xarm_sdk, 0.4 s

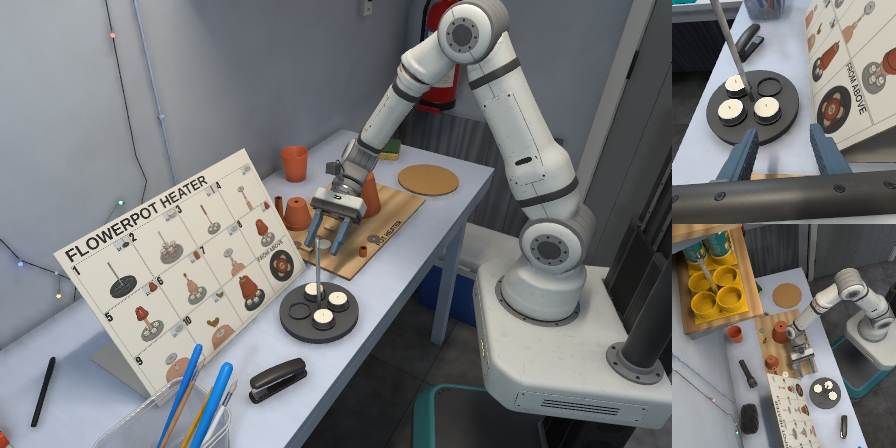R 514 -26 883, 27 77 -57, 94 -33 0, 52. Camera 366 763 1500, 12 -81 -57, -99 -15 0
arm.set_servo_cartesian([513.5, -25.7, 883.2, -179.8, -54.9, 70.5])
arm.set_gripper_position(405)

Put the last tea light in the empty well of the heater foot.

arm.set_servo_cartesian([506.5, -96.5, 871.0, -179.9, -52.5, 47.8])
